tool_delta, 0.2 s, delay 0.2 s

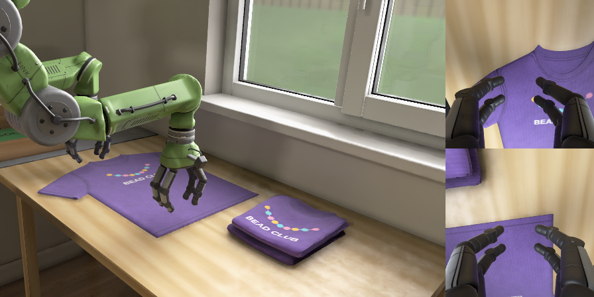R -74 451 923, 0 100 0, -77 0 -64, 51, tips 18 -33 147, 18 33 146, -18 33 146, -18 -34 147. L -368 455 1199, 0 100 0, 77 0 64, 52, tips 18 34 146, 18 -34 147, -18 -34 147, -18 34 147. Base. Camera 513, 2 32 95, 100 -7 0

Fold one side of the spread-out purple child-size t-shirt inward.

R492497511500499486501t500500500i500500500m500500500r500500500 L510499509500500486501t500500500i500499500m500499500r500501500 B500500500
